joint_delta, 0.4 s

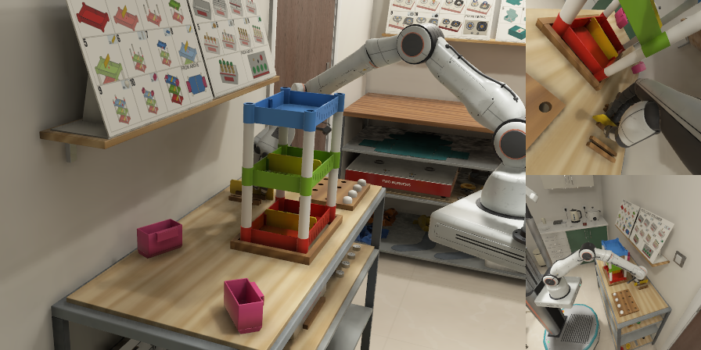R joints -7 49 75 28 69 -158, 724 217 60, 32 10 -94, -38 93 -3, 17, tips 21 47 176, 34 85 178, 9 86 178, -14 57 94, -30 56 85. Torso joints 520. Base. Camera -497 1471 667, 66 -68 -31, -71 -71 3

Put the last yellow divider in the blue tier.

R500509502510489492501t501499500i500499501m500499500r500500500l501500500 B500500500
